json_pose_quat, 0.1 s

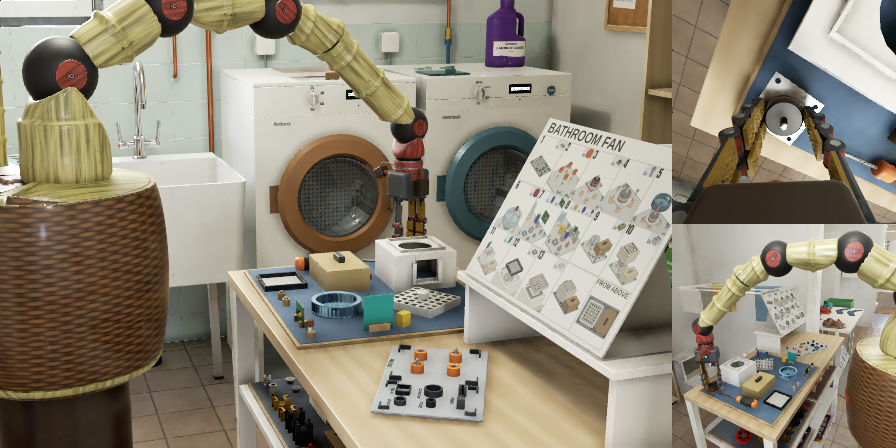R 788 -81 42, 0 0 -100, -98 -17 0, 44. Base. Camera -640 -1631 616, 60 76 -24, 78 -62 0
{"arm": {"position": [0.788, -0.081, 0.042], "rotation": [0.000, -0.766, 0.643, -0.001], "gripper": 0.044}, "base": [0.000, 0.000, 0.000]}

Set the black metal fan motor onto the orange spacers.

{"arm": {"position": [0.788, -0.080, 0.051], "rotation": [0.001, -0.766, 0.643, -0.002], "gripper": 0.034}}
